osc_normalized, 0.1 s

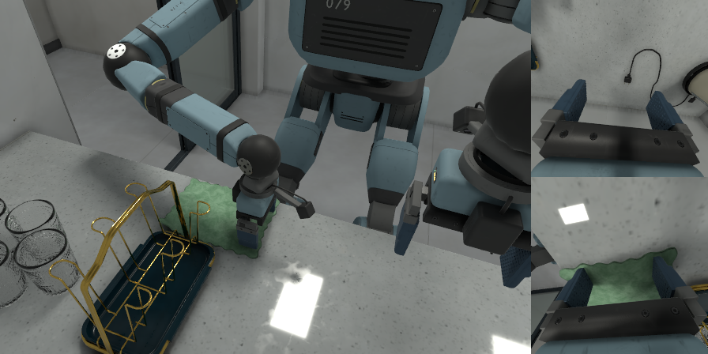R 539 -99 15, 0 0 -100, 100 1 0, 94. L 712 186 282, 0 0 -100, 0 100 0, 94. Camera 996 75 582, -70 -25 -67, -35 94 3

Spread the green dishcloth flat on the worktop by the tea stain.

[0.002, 0.081, 0.000, 0.000, 0.000, 0.000, -1.00, 0.000, 0.000, 0.000, 0.000, 0.000, 0.000, -1.00]
